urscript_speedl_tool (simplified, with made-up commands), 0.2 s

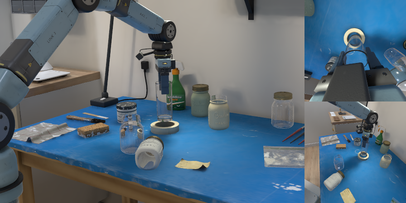R 26 431 1909, -1 100 0, 11 0 -99, 63. Camera 599, -1 24 97, 100 4 0

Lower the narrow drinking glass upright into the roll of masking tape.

speedl(in_tool([0.001, -0.009, 0.026, 0.00, 0.00, 0.00]), a=5)
rq_move(109)
